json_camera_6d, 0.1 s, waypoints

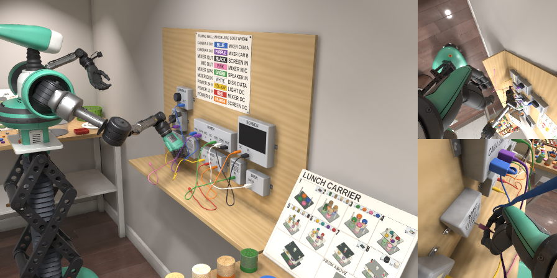R -121 88 2023, 26 77 58, 56 37 -74, 0, tips 18 36 107, 18 56 109, 7 46 62, -10 43 55, -22 42 50. L -534 -304 2240, 78 37 -51, 5 -85 -52, 20, tips 15 -29 124, 21 -64 125, 4 -65 125, -12 -65 122, -28 -67 109. Base. Camera 737, 1 -96 -28
{"right": {"position": [-0.121, 0.088, 2.023], "rotation": [0.788, -0.518, 0.334, 0.558, 0.369, -0.744], "gripper": 0.000, "thumb": [0.018, 0.036, 0.107], "index": [0.018, 0.056, 0.109], "middle": [0.007, 0.046, 0.062], "ring": [-0.010, 0.043, 0.055], "little": [-0.022, 0.042, 0.050]}, "left": {"position": [-0.534, -0.304, 2.240], "rotation": [0.629, -0.377, 0.680, 0.054, -0.851, -0.523], "gripper": 0.020, "thumb": [0.015, -0.029, 0.124], "index": [0.021, -0.064, 0.125], "middle": [0.004, -0.065, 0.125], "ring": [-0.012, -0.065, 0.122], "little": [-0.028, -0.067, 0.109]}, "base": [0.000, 0.000, 0.000]}

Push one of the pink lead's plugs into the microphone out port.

{"right": {"position": [-0.118, 0.088, 2.025], "rotation": [0.787, -0.518, 0.334, 0.558, 0.369, -0.743], "gripper": 0.000, "thumb": [0.019, 0.048, 0.100], "index": [0.022, 0.044, 0.101], "middle": [0.007, 0.046, 0.062], "ring": [-0.010, 0.043, 0.055], "little": [-0.022, 0.042, 0.050]}, "left": {"position": [-0.534, -0.304, 2.240], "rotation": [0.635, -0.376, 0.674, 0.057, -0.848, -0.527], "gripper": 0.020, "thumb": [0.015, -0.029, 0.124], "index": [0.021, -0.064, 0.125], "middle": [0.004, -0.065, 0.125], "ring": [-0.012, -0.065, 0.122], "little": [-0.028, -0.067, 0.109]}, "base": [0.000, 0.000, 0.000]}
